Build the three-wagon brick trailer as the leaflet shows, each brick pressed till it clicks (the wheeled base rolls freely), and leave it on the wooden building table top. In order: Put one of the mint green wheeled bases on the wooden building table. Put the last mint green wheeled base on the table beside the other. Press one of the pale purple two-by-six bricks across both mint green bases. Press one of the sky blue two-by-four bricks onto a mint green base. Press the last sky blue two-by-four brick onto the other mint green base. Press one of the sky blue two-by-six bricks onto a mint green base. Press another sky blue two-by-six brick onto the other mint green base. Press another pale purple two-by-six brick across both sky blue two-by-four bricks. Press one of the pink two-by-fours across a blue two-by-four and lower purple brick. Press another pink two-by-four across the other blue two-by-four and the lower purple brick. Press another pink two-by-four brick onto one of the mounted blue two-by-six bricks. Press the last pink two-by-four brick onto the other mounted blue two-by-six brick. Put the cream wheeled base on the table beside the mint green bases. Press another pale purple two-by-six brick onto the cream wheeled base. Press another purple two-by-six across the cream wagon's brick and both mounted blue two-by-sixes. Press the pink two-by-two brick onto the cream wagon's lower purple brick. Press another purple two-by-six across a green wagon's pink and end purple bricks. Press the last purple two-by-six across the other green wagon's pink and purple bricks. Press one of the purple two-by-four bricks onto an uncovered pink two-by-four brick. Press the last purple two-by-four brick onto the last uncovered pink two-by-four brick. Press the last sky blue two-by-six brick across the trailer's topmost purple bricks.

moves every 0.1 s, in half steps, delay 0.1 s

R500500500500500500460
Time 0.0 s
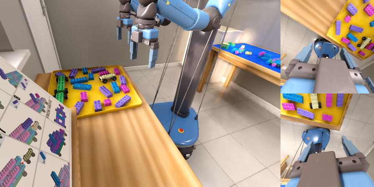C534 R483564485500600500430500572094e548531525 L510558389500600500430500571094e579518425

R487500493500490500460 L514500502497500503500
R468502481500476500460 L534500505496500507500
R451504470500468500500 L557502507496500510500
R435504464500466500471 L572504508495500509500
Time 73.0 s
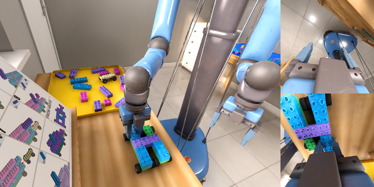C534 R506608339499600500407499462031e529550415 L589597335500600500429500570094e630559400

R503530508504500499500
hold
hold
R503530511
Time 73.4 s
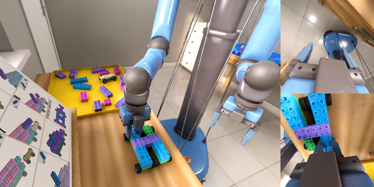C534 R506608339499600500407500462031e528550415 L589597335500600500429500570094e630559400

hold
hold
hold
hold
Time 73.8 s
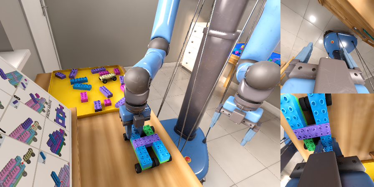C534 R506608339499600500407500462031e528550415 L589597335500600500429500570094e630559400

R501514504501500499500
R500502500501500499510
R500498497
R501498499500500500500
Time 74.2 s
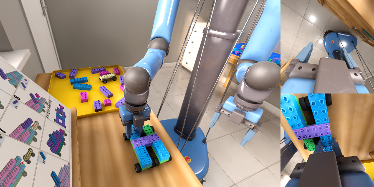C534 R506608339500600500408500462031e529550415 L588597335500600500429500570094e630559400

hold
hold
hold
R499496499
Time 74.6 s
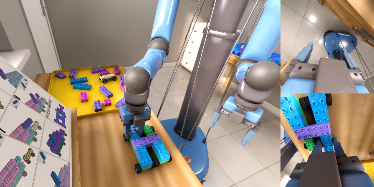C534 R506608339500600500407500462041e529550415 L588597335500600500429500570094e630559400

R500478500
R496460504500500500511
R481460526500496500500
R461468549500492500500
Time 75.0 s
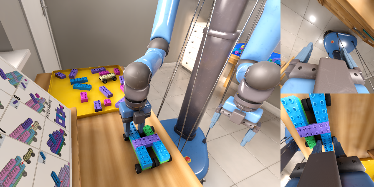C534 R504601341500600500408500461041e528551416 L588597335500600500429500570094e630559400

R444480566500486500500
R436488574500482500500
R434494579501478499500
R433498577503474500500
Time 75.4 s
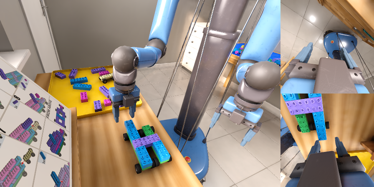C534 R492598354500600499413500451052e526555427 L588597335500600500429500570094e630559400

R433500577501470501500
R436502577500468500500
R434504579500466500500
R433504577501464501500
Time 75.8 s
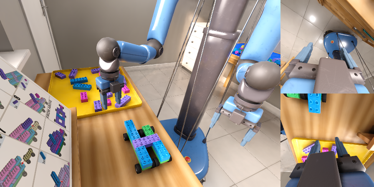C534 R475598374501600499429500430052e524557435 L588597335500600500429500570094e630559400

R433506577501462501500
R433506577501462501500
R436506577501464501500
R436508577501464501500
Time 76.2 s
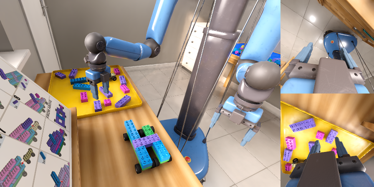C534 R461599391500600500452500412052e521558441 L588597335500600500429500570094e630559400

R433510577501464501500
R433510577500466500500
R436510574500470500500
R437512573500472503500
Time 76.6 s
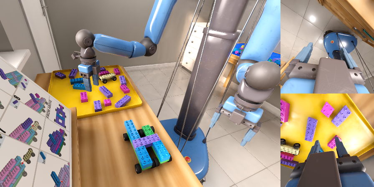C534 R446602408501600500476500403052e516557444 L588597335500600500429500570094e630559400

R444512563500476503500
R455512551501480501500
R465512539501484501500
R475512529501490501500
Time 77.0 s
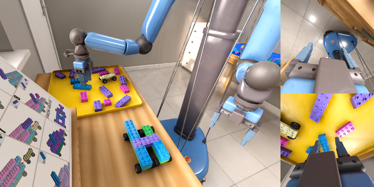C534 R437604420500600500491500400052e511556446 L588597335500600500429500570094e630559400

R487508516
R496502504
R500498500500500500500
R500498500
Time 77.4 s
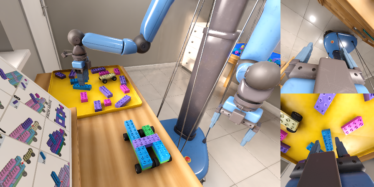C534 R434606423500600500494500400052e510555447 L588597335500600500429500570094e630559400

hold
hold
hold
R500512500
R499526499
